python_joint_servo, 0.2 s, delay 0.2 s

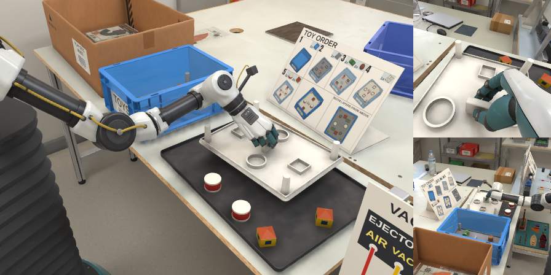R joints 31 33 61 -13 -76 108, 517 -639 100, 44 -16 -88, -35 -94 0, 9, tips 14 34 124, 24 57 125, 6 59 125, -10 40 59, -21 40 53. Torso joints 452. Base. Camera -324 -992 746, 67 46 -58, 56 -83 -1
arm.servo_j([0.546, 0.576, 1.067, -0.228, -1.321, 1.880])
arm.gripper.move(0.009)
arm.move_thumb(0.014, 0.034, 0.124)
arm.move_index(0.024, 0.057, 0.125)
arm.move_middle(0.006, 0.059, 0.125)
arm.move_ring(-0.010, 0.040, 0.059)
arm.move_little(-0.021, 0.040, 0.053)
torso.move(0.452)
base.move(0.000, 0.000, 0.000)

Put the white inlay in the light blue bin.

arm.servo_j([0.659, 0.557, 1.226, -0.211, -1.490, 1.687])
arm.gripper.move(0.000)
arm.move_thumb(0.018, 0.052, 0.118)
arm.move_index(0.022, 0.048, 0.122)
arm.move_middle(0.006, 0.050, 0.121)
arm.move_ring(-0.010, 0.042, 0.057)
arm.move_little(-0.021, 0.041, 0.052)
